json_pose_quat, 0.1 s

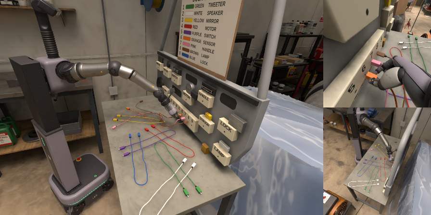R 451 -708 111, 64 -15 -75, -49 -83 -25, 2, tips 11 29 104, 13 50 106, 5 38 53, -9 36 47. Base. Camera -352 -1199 673, 69 54 -48, 63 -77 3
{"arm": {"position": [0.451, -0.708, 0.111], "rotation": [0.028, -0.890, 0.289, -0.351], "gripper": 0.002, "thumb": [0.011, 0.029, 0.104], "index": [0.013, 0.050, 0.106], "middle": [0.005, 0.038, 0.053], "ring": [-0.009, 0.036, 0.047]}, "base": [0.000, 0.000, 0.000]}

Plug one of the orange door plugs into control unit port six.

{"arm": {"position": [0.465, -0.709, 0.111], "rotation": [0.029, -0.890, 0.286, -0.354], "gripper": 0.000, "thumb": [0.015, 0.045, 0.099], "index": [0.016, 0.031, 0.099]}}
